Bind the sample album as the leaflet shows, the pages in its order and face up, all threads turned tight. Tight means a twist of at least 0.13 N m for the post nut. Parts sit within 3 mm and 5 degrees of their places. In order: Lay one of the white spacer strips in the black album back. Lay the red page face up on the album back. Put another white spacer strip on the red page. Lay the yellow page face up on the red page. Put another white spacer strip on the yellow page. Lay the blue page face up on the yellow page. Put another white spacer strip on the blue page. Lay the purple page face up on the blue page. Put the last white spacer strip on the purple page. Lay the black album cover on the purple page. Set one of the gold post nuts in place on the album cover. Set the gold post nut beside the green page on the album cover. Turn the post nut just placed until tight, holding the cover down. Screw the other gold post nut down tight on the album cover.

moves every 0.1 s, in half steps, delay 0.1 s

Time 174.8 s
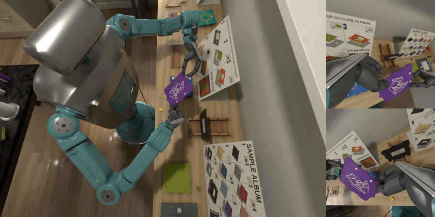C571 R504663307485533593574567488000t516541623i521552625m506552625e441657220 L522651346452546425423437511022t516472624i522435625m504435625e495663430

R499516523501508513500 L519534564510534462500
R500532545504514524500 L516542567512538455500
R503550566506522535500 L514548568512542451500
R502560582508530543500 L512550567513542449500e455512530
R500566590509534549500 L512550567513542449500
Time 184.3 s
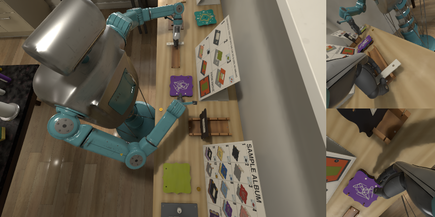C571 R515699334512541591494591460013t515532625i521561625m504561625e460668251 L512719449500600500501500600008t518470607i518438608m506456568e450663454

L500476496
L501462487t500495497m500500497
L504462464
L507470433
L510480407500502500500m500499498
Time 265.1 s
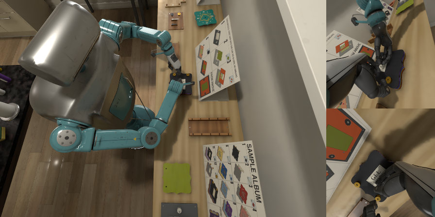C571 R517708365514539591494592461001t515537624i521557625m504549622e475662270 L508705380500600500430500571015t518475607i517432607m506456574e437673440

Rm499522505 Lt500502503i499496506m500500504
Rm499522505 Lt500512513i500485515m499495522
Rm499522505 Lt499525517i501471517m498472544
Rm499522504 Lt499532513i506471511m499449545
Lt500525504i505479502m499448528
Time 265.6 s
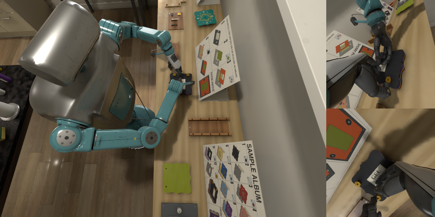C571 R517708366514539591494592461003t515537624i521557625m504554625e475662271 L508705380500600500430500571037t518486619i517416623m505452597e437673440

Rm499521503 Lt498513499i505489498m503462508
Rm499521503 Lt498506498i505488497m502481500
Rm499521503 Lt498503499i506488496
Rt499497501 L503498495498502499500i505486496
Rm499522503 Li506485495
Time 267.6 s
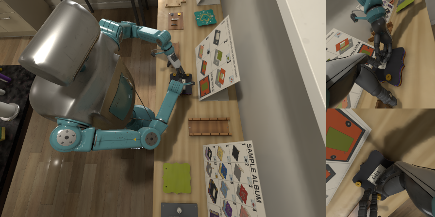C571 R517707365515538591494592462003t517539624i521557625m504558626e475662269 L508705382499600501429499570096t515512623i523396625m506394625e437673440

Rt494486502 L499500487497496498500t500484501i501510500m500512500
Rt496487502 L499504490498494499500t500487500m500512500
Rm499517502 L500506493500494500500t500489500i501501498m500512500
Rt498493501 Lt500488500i501501498m500512500
Rt498494500m499517502 Lt500485500i501506499m500512500
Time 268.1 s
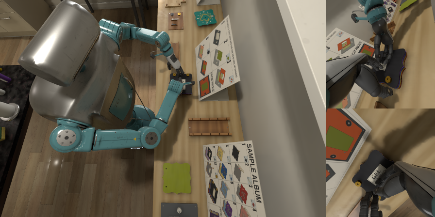C571 R517707365515539591494592461010t513532626i521557625m504558626e475662270 L508705380501600501425500567065t515492624i523413626m506411625e436675439

Rt499495500 Lt500487500i501508499m500512500
Rt499496500m499517503 L501504498t500490500i501511500m500512500
Rt500499500 Lt500492500i500512500m500512500
Rt502505500m499516503 L502502501499498502500t500498500i500511500m500505500
Rt502508499 Lt500497500i500505500m500505500
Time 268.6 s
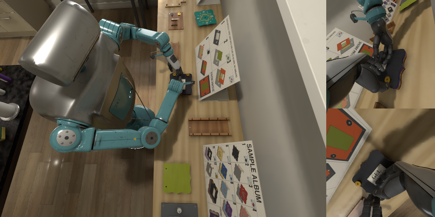C571 R517707365514539591494592461014t512528626i521557625m504558626e475662270 L508706380501600501426500567032t515476625i524428625m506429625e436675439

Rt502507499m499515502 Lt500499500i500501500m500501500
Lt500494498i500501499m500504499
Rm499514502 Lt500499500i500501500m500501500
Rt501501500 Lt500496499i500503499m500503499
Lt500502501i500500501m500501501
L502502501500498500500t500499500i500501500m500501500
Rm498514503 Lt500494499i500502500m500503500
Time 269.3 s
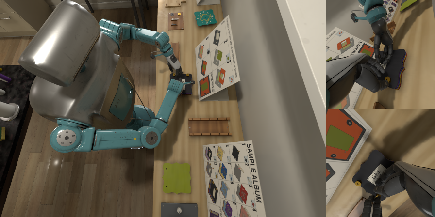C571 R517707365514540591494592461006t515536625i521557625m504558625e475662270 L508706380500600500425500566023t515472624i524433625m506434625e436675439

Lt500501500i500501500m500499500
L503502499m500499500
Rm499513502 L503504499i500499500
L502508501i500499500
Rm499512502 L502514501
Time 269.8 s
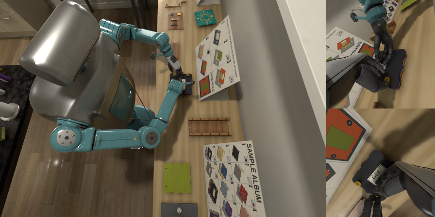C571 R517707365514540591494592461006t515536625i521557625m504558626e475662270 L508706380500600500424500565024t515473624i524434625m506433625e435675439

L502520501
L502520501
L502518501
Rm500513502 L502514501
L502510501
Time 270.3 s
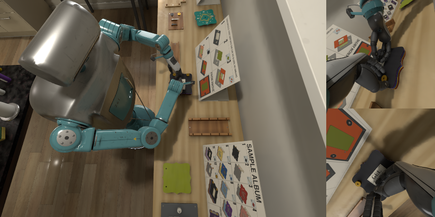C571 R517707365514539591494592461005t515536625i521557625m504557625e475662270 L508710380500600500424500565024t515473624i524433625m506433625e434676438

L502506501
Rm499513503
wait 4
R498526499 L503502502
hold
Rm499512502
hold
hold
hold
L502504501
Rm500514503
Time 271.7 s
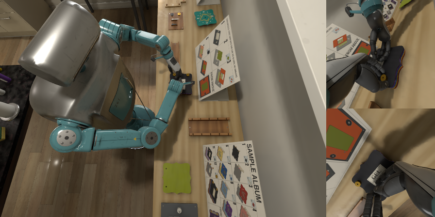C571 R517707365514540591494592461005t515536625i521557625m504556625e475662270 L508711380500600500424500565024t515473624i524433625m506433625e433677438

L502504501
L503504499
hold
Rm499514502 L503502502
hold
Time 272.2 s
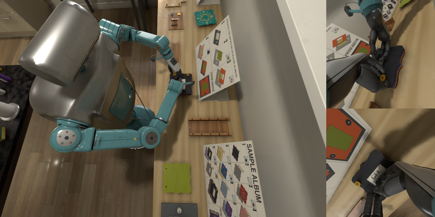C571 R517707365514540591494592461005t515536625i521557625m504556625e475662270 L508712380500600500424500566024t515473624i524433625m506433625e433677437

hold
Rm499515503 L502500501
Lt500498500i500502500m500502500
Rm499516503 Lt500496500i500504500m500505500
Lt500496500i500504500
Lt500496500i500505500m500505500
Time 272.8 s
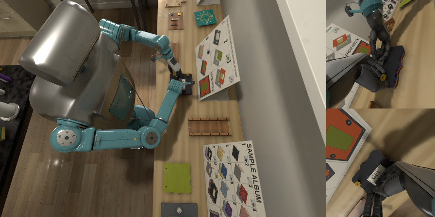C571 R517707365514540591494592461005t515536625i521557625m504556625e475662270 L508712380500600500424500565021t515472624i524435625m506435625e433677438

Rm499516503 Lt500496500i500505500m500505500
Rm499517503 Lt500501500i500505500m500505500
Lt500499500i500501500m500501500
Lt501492498i499502499m500502498
Rm499517504 L502502501t502484496i499505498m500505497
Lt502481494i499508497m500508496
Li499508497
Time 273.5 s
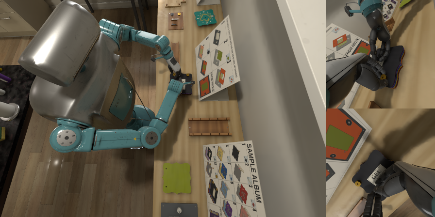C571 R517707365514540591494592461005t515536625i521557625m504557625e475662270 L508712380500600500424500565012t515468624i524440625m506440625e433677438

Lt502482494i498509497m499509497
hold
hold
Rm500516502 L503500499500526500500
L503500499502556501500
Rm499515502 L503502499502582501500e563452535
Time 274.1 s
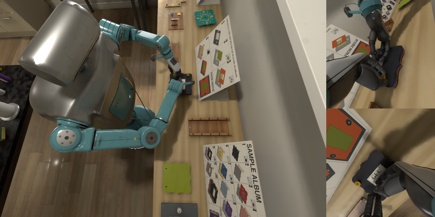C571 R517707365514539591494592461006t515536625i521557625m504557626e475662270 L508711380500600500429500571011t515468624i523441625m506441625e435675439

L503502499499600502500e576462518
L502502501499608502500
L502500501499610502500
L503500499499610502500e590510460
L503502499499610502500t499482494
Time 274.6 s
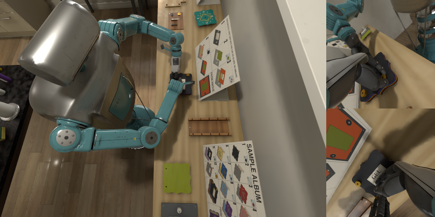C571 R517707365514540591494592461005t515536625i521557625m504557625e475661270 L508712380500600501509499600011t516468624i523441625m505442625e455666442

L503500499500610500500e587502449
L503500499502612501500e590474460
L503500499502612501500e590456467
L503500499500610500500e583448467
L503500499500610500500e572446465
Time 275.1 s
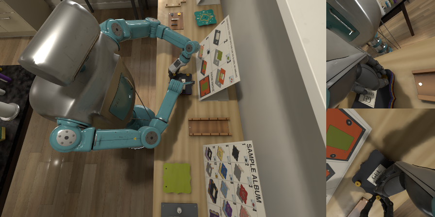C571 R517707365514540591494592461005t515536625i521557625m504557625e475662270 L508711380500600500589500545011t516468624i523441625m505442625e478663431

L503500499500610500500e566444464
L502502497503610499500e560442465
L501502498501606498500t498486495i499506498m500505497e552438467
Rm500516503 L503500499500592500500t499495499i500502499m500502499e542442472
L503500499500568500500t500501500i500499500m500499500e531448477
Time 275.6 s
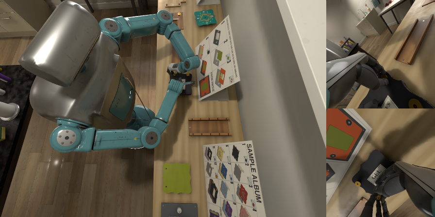C571 R517707365514540591494592461005t515536625i521557625m504557625e475662270 L508712380500600501587500450011t516467624i524441625m505442625e494648423

L501500498500516500500t500502500e519458489
L503502499500462500500t500502500i499499500m500499500
L502502501500420500500t500502500i500498500m500498500e490494520
L502502501500400500500t500503500i500497500m500497500
L502502501498392499500
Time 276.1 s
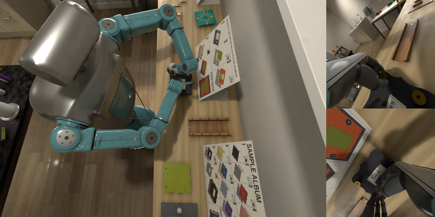C571 R517707365514540591494592461005t515536625i521557625m504557625e475662270 L508711380501600501587500451016t516470625i524438626m505439625e498640422

Rm499515502 L502502501497390501500t500501500m500497500
L503502502497390501500
L503502502500390500500t499499500m501498500
L502502501500390500500m501499500
Rm499516503 L502500501498390499500
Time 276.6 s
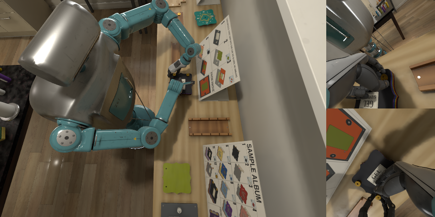C571 R517707365514540591494592461005t515536625i521557625m504556625e475662270 L508712380500600501588499547021t516472625i524436626m506436625e486640436

L502500501498390499500
L502502501498392499500
Rm499517503 L502502501498398499500
L501502503499406497500
L499502502499418497500
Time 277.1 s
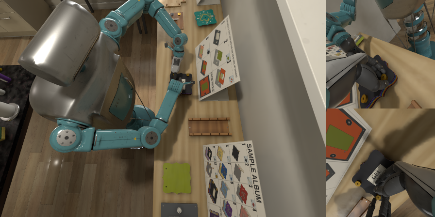C571 R517707365514540591494592461005t515536625i521557625m504556625e475662270 L508712380500600502509499600021t515471625i524436626m506435626e469635450

L500500500498430499500
L501502498497438501500
L501502498498440499500t500497500i500503500m500503500
Rm499517504 L501500498498440499500t500494500i500505500m500505500
L503500499500440500500i500505500m500505500
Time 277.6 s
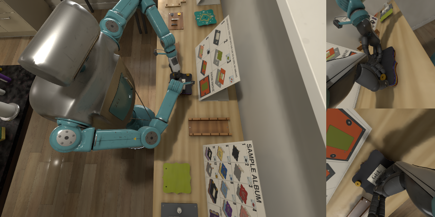C571 R517707365514539591494592461004t516537625i521557625m504557625e475662270 L508712380500600501447499585020t515471625i524436625m507436625e460631454

L504500500498456499500t500499500i500506500m500506500
Lt500498499i500502500m500502499
Rm499515502 Lt501491497i499502499m500504498
Lt502483495i499505498m499506497
Rm499514502 Lt503478493i498508497m499509496
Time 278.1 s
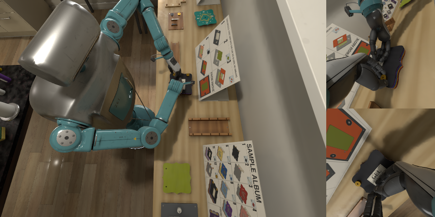C571 R517707365514540591494592461005t516537625i521557625m504558626e475662270 L508711380500600500424500565013t515469624i524441626m507439626e460632454

L502502501502510501500t503480493
L502502501502534501500t503480493i498508497
L504502500499552502500t502482494
Rm500514502 L504502500499558502500t501486496i499507498m500506498
L503500499500560500500t501484495i499508497m500507497
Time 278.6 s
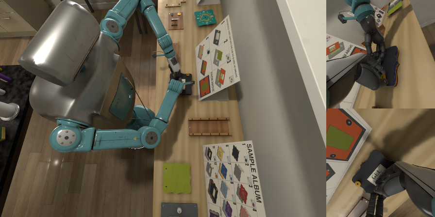C571 R517707365514540591494592461005t516537625i521557625m504558626e475662270 L508712380500600501444499583011t516467624i524441625m506440625e460631454

L503500499500560500500t501482494
L504502500500568500500t501481493i498509496m500508496e533506485
L503502499500580500500i498509497
L503500499500592500500
L503500499499602502500
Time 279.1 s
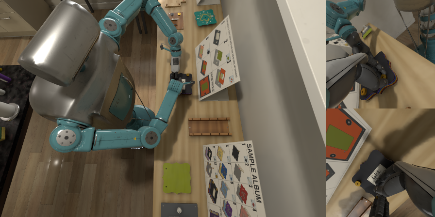C571 R517707366514540591494592461005t516537625i521557625m504557625e475662270 L508712380501600501504499600011t516467624i524441625m506441625e466633451

L503500499501608503500
L501500498502610501500
Rm499514502 L501500498502610501500e573518437
L501500498502612501500
L503500499502612501500
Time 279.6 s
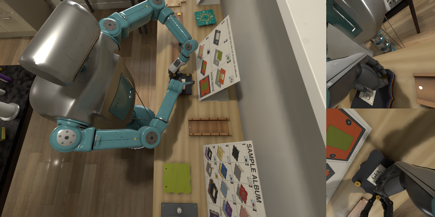C571 R517707366514540591494592461005t516537625i521557625m504556625e475662270 L508712380501600500585500553011t516467624i524442625m506441625e483639439

Rm499515503 L501500498502612501500e553504436
L501500498503612499500
L501500498503612499500
Rm499515503 L502500501503606499500t500486496i498507498m500505498
L502500501503590499500t500496499i499502499m500501499e526482467
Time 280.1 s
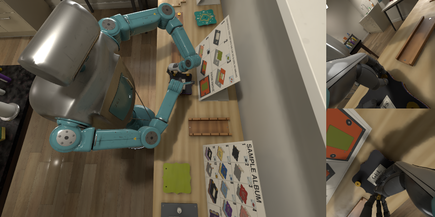C571 R517707365514540591494592461005t516537625i521557625m504557625e475661270 L508712380500600500590500457011t516467624i525441626m506441625e496641424

L502500501503564499500t500501500i500499500m500499500
Rm499515503 L502500501503510499500t500501500i500499500m500499500e507486493
L502502501500458500500t499502500i500499500m500498500
L503502502500418500500t499502500i500498500m500498500
L503502502500398500500t500503500i500497500m500497500
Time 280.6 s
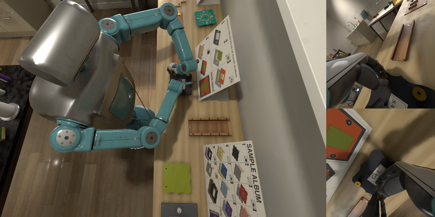C571 R517707365514540591494592461005t516537625i521557625m504557625e475662270 L508711380500600500583500445016t516469625i525438626m506438625e499638420

Rm500515503 L502502501500392500500
L502502501500392500500
L503502502498390499500i499499500
L503502502498390499500t499499500
L502502504500390500500e440482564
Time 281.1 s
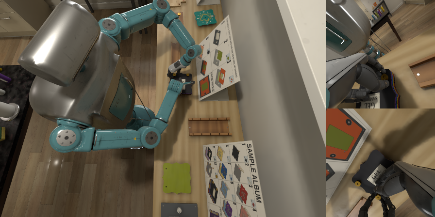C571 R517707365514540591494592461005t516537625i521557625m504558626e475662270 L508711380500600501592499540021t516472625i524436626m506436625e490640433

L501502503500392500500m500499500
Rm499514502 L502502501498392499500
L502502501498392499500
L502500501499398497500
L501502503499406497500
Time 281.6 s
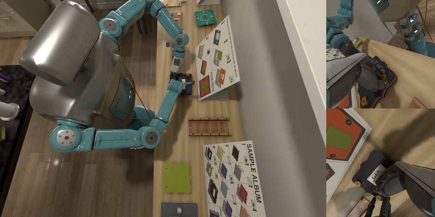C571 R517707366514540591494592461005t516537625i521557625m504557625e475662270 L508711380500600502516499599021t515471625i524435626m506435625e472635448

L500502500498418499500
L498502499498432499500
L500502500498440499500
L500500500498440499500t500496500i500504500m500503500
L501502498498440499500t500494500i500507500m500505500
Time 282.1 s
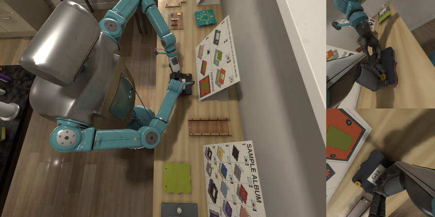C571 R517707365514539591494592461005t516537625i521557625m504557625e475662270 L508712380500600501451499587020t515471625i524436626m506435625e461631454

L503502499500442500500
L504500500500458500500t500499500i500507500m500505500
Lt501495499i500503499m500502499
L504502500498496499500t502488496i499505497m500505497
Lt503480493i498507496m500507496
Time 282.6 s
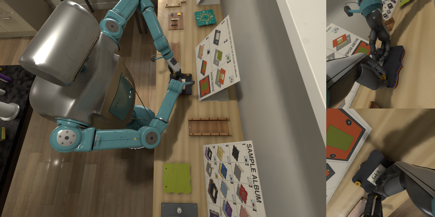C571 R517707365514539591494592461005t516537625i521557625m504557625e475662270 L508711380500600501424499565013t514469625i525442626m506439626e460631454

Lt503481494i498507497
L504500500500510500500t503480493i498509497m499508497
L503500499502532501500
L502500501501550503500
L504500500499558502500
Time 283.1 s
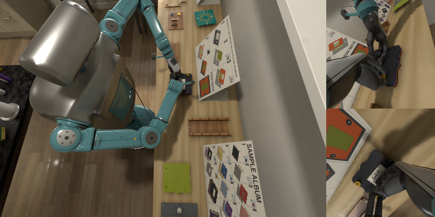C571 R517707365514540591494592461005t516537625i521557625m504557625e475662270 L508712380500600502435499576011t515467624i524442625m506440625e460631454

L504500500498560499500
L504500500500560500500
Rm500514503 L504500500500566500500
L503500499500580500500e545508479
L504500498499590502500
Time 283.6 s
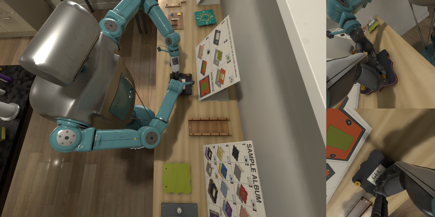C571 R517707366514540591494592461005t516537625i521557625m504557625e475662270 L508712380500600501486499599011t516467624i525442626m506440625e464632453

L504500498501600503500
L503500499500608500500
Rm499513502 L503500499500610500500t500481493m500506497
L501500498502610501500
L501500498503612502500e572510432
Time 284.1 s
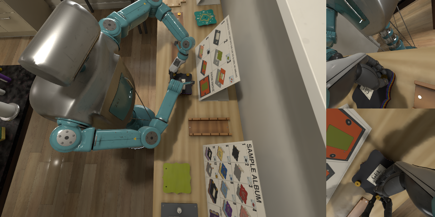C571 R517707365514540591494592461005t516537625i521557625m504557625e475662270 L508712380501600500571500570011t516467624i525442626m506440625e480637442

L501500498502612501500
L501500498502612501500
L501500498503612499500
L501500498503612499500e540498445
L501500498503608499500t499486495i498508497m500504498
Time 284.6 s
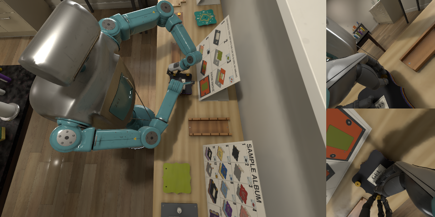C571 R517707365514540591494592461005t516537625i521557625m504557625e475662270 L508712380500600499597499477010t516467624i525441626m506441625e494640427

L502500501502594501500t500495499i499503499m500502499
L502500501502570501500t500501500i500499500m500499500e518484476
L502500501503516499500t500502500m500499500e511480486
L502500501501462498500t500502500i500499500m500498500
L502500501501420498500t499502500i500498500m500498500
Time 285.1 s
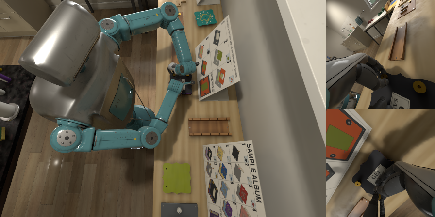C571 R517707365514539591494592461005t516537625i521557625m504557625e475662270 L508711380500600500574500433015t517469625i525439626m506439625e500637419

L502502501500400500500t500503500i500497500m500497500e476504537
Rm500515503 L503502502500392500500i499497499m500499500
L503502502500390500500
L502502501500390500500t499500500i499498500m500499500
L503502502498390499500
